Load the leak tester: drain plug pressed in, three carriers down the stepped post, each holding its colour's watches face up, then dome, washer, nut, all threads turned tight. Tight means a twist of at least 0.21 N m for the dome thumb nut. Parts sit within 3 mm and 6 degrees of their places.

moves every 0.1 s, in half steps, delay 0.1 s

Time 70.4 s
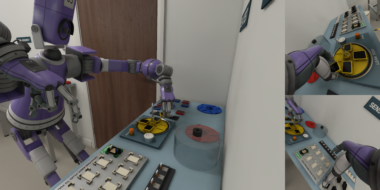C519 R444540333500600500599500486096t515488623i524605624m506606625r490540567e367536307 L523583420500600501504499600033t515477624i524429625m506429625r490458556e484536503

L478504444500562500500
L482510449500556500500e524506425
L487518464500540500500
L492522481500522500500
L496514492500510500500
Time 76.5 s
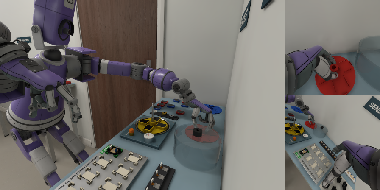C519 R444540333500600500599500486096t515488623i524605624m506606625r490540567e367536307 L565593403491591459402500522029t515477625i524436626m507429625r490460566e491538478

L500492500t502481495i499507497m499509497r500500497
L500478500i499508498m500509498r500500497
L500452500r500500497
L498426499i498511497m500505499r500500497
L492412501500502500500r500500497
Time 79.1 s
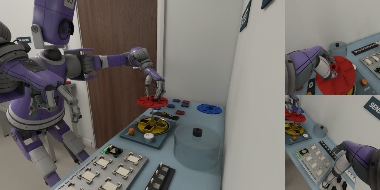C519 R444540333500600500599500486096t515488623i524605624m506606625r490540567e367536307 L509559415485593466414504550023t514473624i524435626m506435624r490457556e476524517

L500580500
L500590500
L500586500e500522500
L500562500e501512498
L500532500
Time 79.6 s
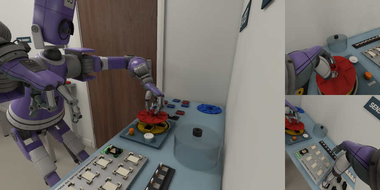C519 R444540333500600500599500486096t515488623i524605624m506606625r490540567e367536307 L509580415484593466414504550023t516473624i524435626m506435624r490457556e476530517

L498512499
hold
hold
Lt501489498i499508498
L500498500t500496499i500503499m500501499
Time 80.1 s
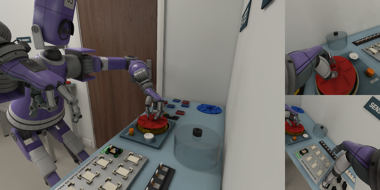C519 R444540333500600500599500486096t515488623i524605624m506606625r490540567e367536307 L509582415484593466414504550023t515473624i524435626m506435624r490457556e476530516

Lt500501500i500499500m500499500
L500496500t501501500i500498500m500499500
L502490504t501501500i500498500m500498500
L504482508t501502500i500498500m500498500
L506468512t500506500i500493500m500494500r500501501
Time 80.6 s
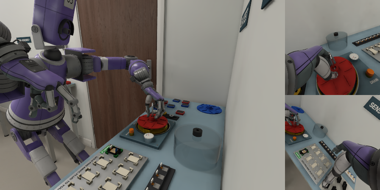C519 R444540333500600500599500486096t515488623i524605624m506606625r490540567e367536307 L509580416484593466414504550028t515475624i524432626m506433624r490457556e476530517

L508458516t500509500i500490500m500490501r500502505
L508470522503494500500m500491501r500501505
L508490529504484498500r500501505
L512500553508466496500t500502500r500501505
L516500577512450497500m500499500r500501504
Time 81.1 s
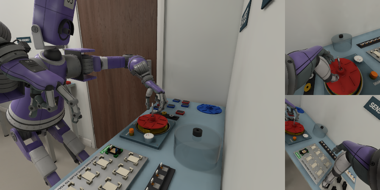C519 R444540333500600500599500486096t515488623i524605624m506606625r490540567e367536307 L512574424490594468408504538047t515484624i524422626m506423625r490459563e472528522

L518498589514440498500r500501503
L522500594516436500500
L523500596517436501500
L525500597517436504500
L525500597516434505500
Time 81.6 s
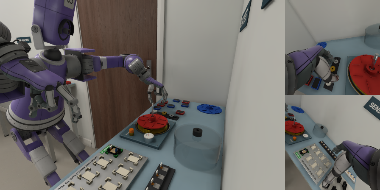C519 R444540333500600500599500486096t515488623i524605624m506606625r490540567e367536307 L519574450506598480402502480047t515484624i524422626m506422625r490460566e467527527

L525502594515436507500e505490497
L525508597515436510500
L525518594514438511500
L526542595513436513500
L525560584511444512500
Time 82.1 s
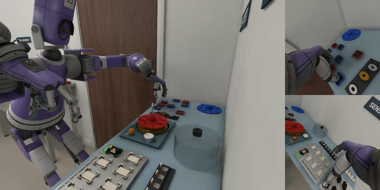C519 R444540333500600500599500486096t515488623i524605624m506606625r490540567e367536307 L525579477504600496431500428047t515484624i524422626m506422625r490460566e468527526

L518554561508460509500
L508534532505478504500
L502514514502490501500
L502504504
hold
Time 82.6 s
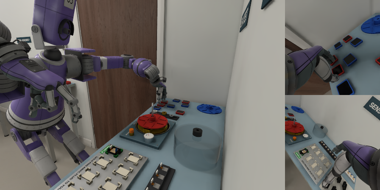C519 R444540333500600500599500486096t515488623i524605624m506606625r490540567e367536307 L527587486500600500447500415048t515484624i524422626m506422625r490460566e469529525

hold
hold
L500508500t500498500i500502500m500501500
L500518500501500498500t500493499i499504499m500503499r500500499
L500522500t500498500i500502500m500501500r500500501
L500522500t500493499i500504499m500504499r500500499
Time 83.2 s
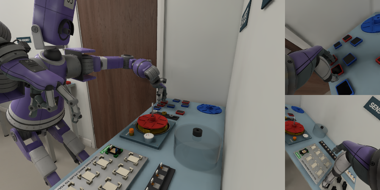C519 R444540333500600500599500486096t515488623i524605624m506606625r490540567e367536307 L528590486500600500447501415041t515481624i524425625m506424625r490460565e470529524

L500522500t500501500i500500501m500501500r500500501
L500520500i500499500
L500514500t500503501m500499501
L500508500t500502501
hold
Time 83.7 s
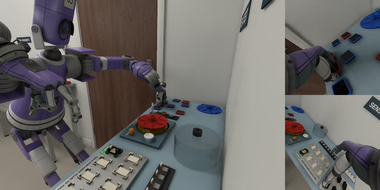C519 R444540333500600500599500486096t515488623i524605624m506606625r490540567e367536307 L528594486500600500447501415041t515481624i524425625m506425625r490460566e470531524

hold
hold
L499502502499500502500t500494500i500505500m500504500
hold
L502500501499498502500t500495500i500505500m500505500
Lt500498500i499500500m500501500
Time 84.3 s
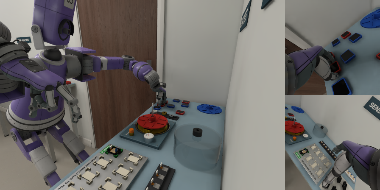C519 R444540333500600500599500486096t515488623i524605624m506606625r490540567e367536307 L527595487500600500448500415035t515479625i524428625m506428625r490460566e470531524

Lt500493498i499502499m500502499r500500499
Lt501487497i499505499m500504498r500500497
Lt501485497i500507499m500506498
Lm500507498r500500497
L500490497500502500500i500508499r500500497
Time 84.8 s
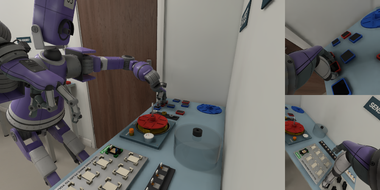C519 R444540333500600500599500486096t515488623i524605624m506606625r490540567e367536307 L528595486499600500448500415033t515477624i524428625m507428625r490460563e470531524

L499476492500506500500r500500497
L494450472500520500500t501486497r500500497
L488434447500536500500
L484444423500552500500i499507498r500499497
L480466410500562500500e509488492
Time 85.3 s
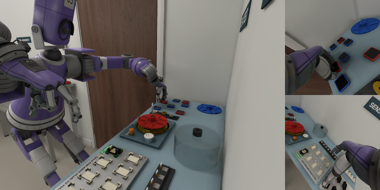C519 R444540333500600500599500486096t515488623i524605624m506606625r490540567e367536307 L525582476500600500427500431033t515477624i524429625m507428625r490459559e470528524

L479484404500566500500e512492489
L479494404500568500500r500499498e515496481
L479500404499568502500
L480502407499566502500
L479502404500566500500
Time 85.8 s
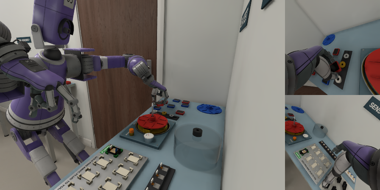C519 R444540333500600500599500486096t515488623i524605624m506606625r490540567e367536307 L520580449499600501401500489033t515477624i524429625m507428625r490458556e474527519

L479500404498566499500
L480500407497564500500e521494471
L482500417499558502500e521494471
L489498440499542502500
L493500467497524500500
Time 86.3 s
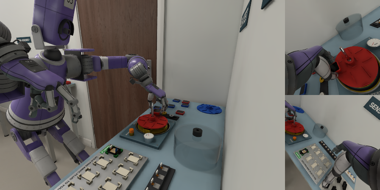C519 R444540333500600500599500486096t515488623i524605624m506606625r490540567e367536307 L515580426500600501410499543033t515477624i524429625m507428625r490458556e480527511

L496500486498510499500
hold
hold
hold
hold
L499506502499494502500
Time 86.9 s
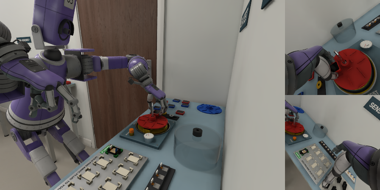C519 R444540333500600500599500486096t515488623i524605624m506606625r490540567e367536307 L514580424500600500412500547033t515477624i524429625m507428625r490458556e480527510

L496512502499490502500
L496514502499492502500
L497512500
L500508500
L501506498501502498500
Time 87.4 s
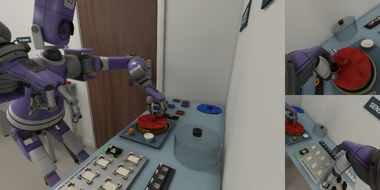C519 R444540333500600500599500486096t515488623i524605624m506606625r490540567e367536307 L514583424499600500409499542033t515477624i524429625m507428625r490458556e481529510

L503502500501506498500
L504500498500510500500
hold
hold
hold
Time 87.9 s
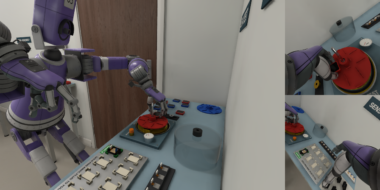C519 R444540333500600500599500486096t515488623i524605624m506606625r490540567e367536307 L514584424500600500411500546033t515477624i524429625m507428625r490458556e480529510

Lt501493498i500503499m500503499r500499500
L500498500t500501500i500501500m500501500r500500501
Li500499500m500499500r500501500
L500496500t500501500i500498500m500498500
L500490500t500501500i500497500m500497500r500500499
L500482503t500502500i500497500m500497500
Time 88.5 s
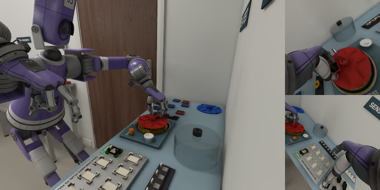C519 R444540333500600500599500486096t515488623i524605624m506606625r490540567e367536307 L514583424500600500411500546038t515479624i524426625m507426625r490458556e480529511

L503484510500494500500t500509500i500492500m500492500r500501504
L507492523500484500500r500501506
L514498550500468500500r500500507
L520500575500452500500r500501506
L524500588500442500500r500501504e478492531
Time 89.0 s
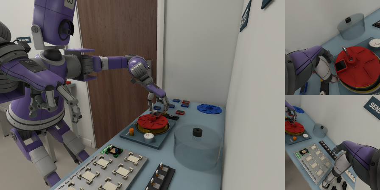C519 R444540333500600500599500486096t515488623i524605624m506606625r490540567e367536307 L517580434500600500403500525054t515488624i524419625m507418625r490459563e477528515

L526500592500438500500
L526498592500438500500m499500500r500500501
L526500595502438501500
L526500592503440500500
L525502594503440500500
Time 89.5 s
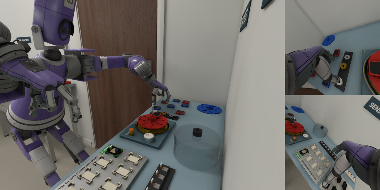C519 R444540333500600500599500486096t515488623i524605624m506606625r490540567e367536307 L524580461500600499406500466055t515488624i524418625m506418625r490460566e471527523

L526500592500440500500
L526500595500438500500
L526500592503438500500
L526504590503440500500
L524518588500442500500e499498502
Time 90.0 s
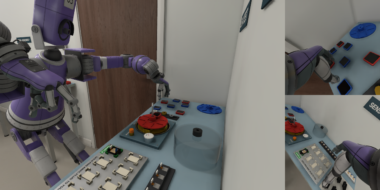C519 R444540333500600500599500486096t515488623i524605624m506606625r490540567e367536307 L531580486500600500440500420055t515488624i524418625m506418625r490460566e469528525

L522530582500448500500e501500498
L515530555501464498500e508502493
L509526530503480500500
L504512511500492500500
L500506503500498500500
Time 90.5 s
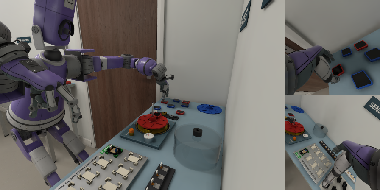C519 R444540333500600500599500486096t515488623i524605624m506606625r490540567e367536307 L535587499500600500467500406055t515488624i524418625m506418625r490460566e469528525

hold
hold
hold
L500516500t500495500i500505500m500505500
L500530500502500501500
L500534500t500495500i500505500m500505500
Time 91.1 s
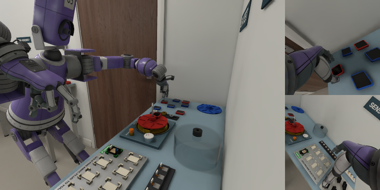C519 R444540333500600500599500486096t515488623i524605624m506606625r490540567e367536307 L534590500500600500467500406050t515486624i524421625m506421625r490460566e470529524

L500530500t500496500i500505500m500505500
L500518500t500496500i500505500m500504500
Lt500496500i500504500m500504500
Lt500496500i500504500m500504500
Lt500496500i500504500m500504500
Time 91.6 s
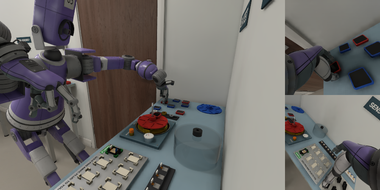C519 R444540333500600500599500486096t515488623i524605624m506606625r490540567e367536307 L534595500500600500467500406037t515480625i524428625m506428625r490460566e470530524

Lt500499500i499500500m501500500
L500498500t500494499i499501500m500501500
L500492500t501488497i499504499m500504498r500500497
L498480496500502500500t501485497i499507499m500507498
L491456480500512500500t501487497r500500497
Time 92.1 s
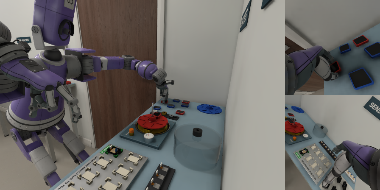C519 R444540333500600500599500486096t515488623i524605624m506606625r490540567e367536307 L534593499500600500466500406034t515477624i524429625m506429625r490460563e470530524

L478432457500524500500t501487497i499508498m500508498r500500497
L462416429500538500500
L450412406500552500500r500500497
L444412394500558500500
L444414394499560502500t501486497r500499497
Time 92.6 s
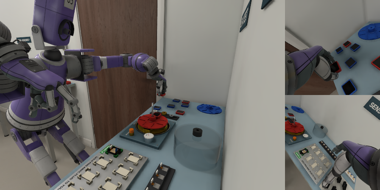C519 R444540333500600500599500486096t515488623i524605624m506606625r490540567e367536307 L524571479501600501433501426033t515478624i523430625m506430625r490460559e469526525

L444422394500560503500e522474479
L442434393500560503500e527472470
L442458390499560502500i500506499r500499499e529480464
L444484394499560502500e530490463
L444494391499562502500e531492455
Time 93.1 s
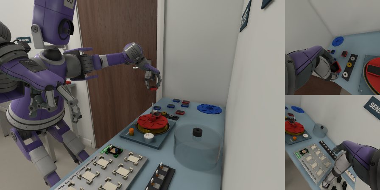C519 R444540333500600500599500486096t515488623i524605624m506606625r490540567e367536307 L508556449501600500403501474033t515478624i524430625m507430625r490458557e476520517

L444500391499560502500t500486497r500499499e533490449
L444500391499560502500e535492443
L444500394499558502500e533492439
L444502397499556502500e532494438
L450502406499552502500e526494442
